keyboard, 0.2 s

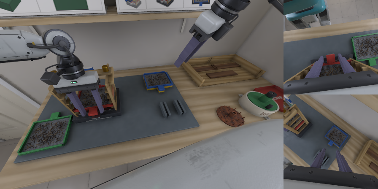R 165 204 354, -22 94 26, 76 0 65, 46. L -210 354 209, 5 97 -24, -98 0 -20, 62. Base. Camera 452, 0 76 65, 100 0 0

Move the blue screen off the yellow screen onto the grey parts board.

-
